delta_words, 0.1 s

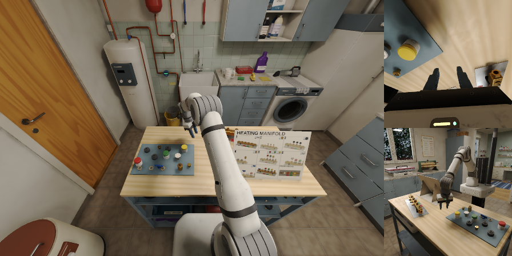R 19 650 654, 30 94 -15, 47 -1 88, 40. Base. Head 0 42. Camera 753, 0 67 74, 100 0 0

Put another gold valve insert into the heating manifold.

R left 57 down 4 near 12 tipaway 2 cw 1 tipleft 4 B500500500
